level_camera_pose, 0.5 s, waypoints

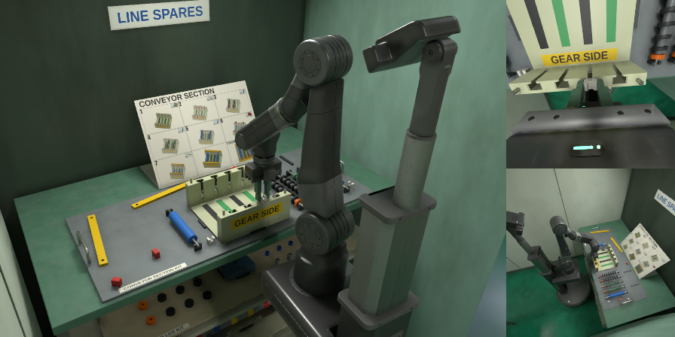R 41 743 1158, 0 100 -1, 84 0 55, 23. Base. Camera 873, 1 49 87, 100 -1 0
R510686540500600499584500555023 B500500500

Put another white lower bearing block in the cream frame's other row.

R510687539500600500584500555000
